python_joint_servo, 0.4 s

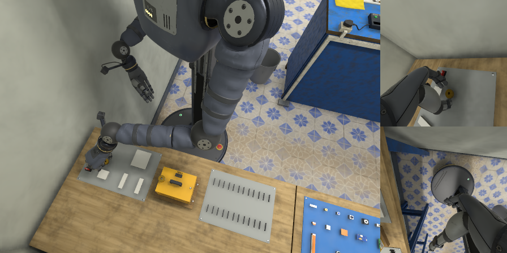R joints -45 9 0 122 39 -75 95, 175 -113 71, 9 92 -37, -8 -36 -93, 96, tips 15 -12 123, 21 106 124, 4 106 125, -13 107 122, -28 104 102. L joints 24 8 -60 78 0 -56 44, 496 -36 38, 0 0 -100, -95 33 0, 35, tips 15 -22 124, 24 -72 126, 7 -72 125, -10 -40 66, -22 -39 60. Torso joints 875. Base. Camera 424 392 847, -31 -30 -90, -68 73 -1
right.servo_j([-0.784, 0.164, -0.007, 2.132, 0.678, -1.304, 1.654])
right.gripper.move(0.096)
right.move_thumb(0.015, -0.012, 0.123)
right.move_index(0.021, 0.106, 0.124)
right.move_middle(0.004, 0.106, 0.125)
right.move_ring(-0.013, 0.107, 0.122)
right.move_little(-0.028, 0.104, 0.102)
left.servo_j([0.424, 0.146, -1.039, 1.367, 0.007, -0.970, 0.764])
left.gripper.move(0.035)
left.move_thumb(0.015, -0.022, 0.124)
left.move_index(0.024, -0.072, 0.126)
left.move_middle(0.007, -0.072, 0.125)
left.move_ring(-0.010, -0.040, 0.066)
left.move_little(-0.022, -0.039, 0.060)
torso.move(0.875)
base.move(0.000, 0.000, 0.000)

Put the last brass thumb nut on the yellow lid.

right.servo_j([-0.784, 0.165, -0.007, 2.132, 0.679, -1.304, 1.653])
left.servo_j([0.415, 0.134, -1.040, 1.317, -0.010, -0.926, 0.773])
left.gripper.move(0.022)
left.move_thumb(0.015, -0.028, 0.124)
left.move_index(0.024, -0.065, 0.126)
left.move_middle(0.007, -0.067, 0.125)
left.move_little(-0.021, -0.039, 0.059)
